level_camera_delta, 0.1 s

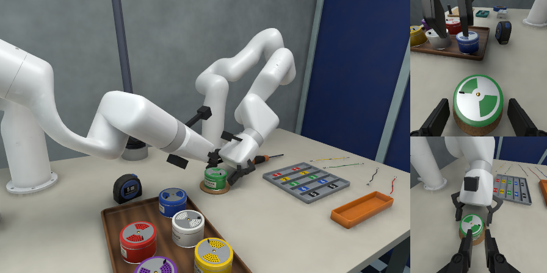R 15 253 602, 54 56 63, 76 0 -65, 21. L 62 344 683, -64 56 -53, -64 0 77, 89. Camera 381, 1 31 95, 100 -4 0

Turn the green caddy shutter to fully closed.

R491491491500500500540 L518478513500500500500
